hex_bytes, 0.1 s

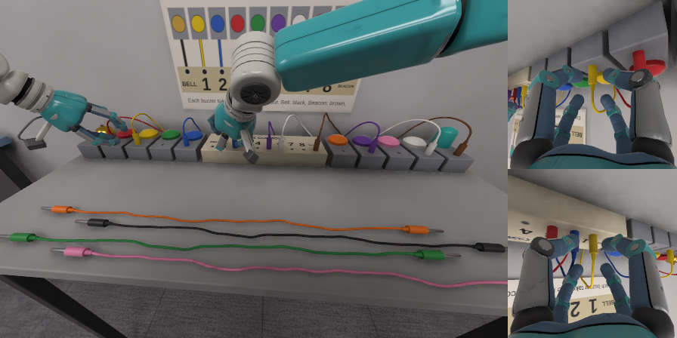R -64 189 407, -31 73 61, -85 -50 17, 40, tips 0 -29 125, 24 0 123, 0 24 123, -26 0 124. L -351 188 430, 42 74 52, -88 47 5, 36, tips 0 25 123, 24 0 123, 0 -24 123, -24 0 123. Base. Head 0 35. Camera 278, 0 57 82, 100 0 0

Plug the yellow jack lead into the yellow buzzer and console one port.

8007C179284984779CBAA80080080080080080080080080080C80080081F8017AF7B1855860BA5800800800800800800800800800800800800800800800800800
